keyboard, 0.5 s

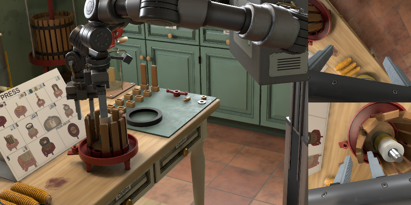R -284 729 1647, -1 100 0, 100 1 1, 34. L -184 585 1388, 0 100 0, 12 0 -99, 110. Base. Camera 916, -2 39 92, 100 6 0

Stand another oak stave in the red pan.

R> d27 r24 w78 q7
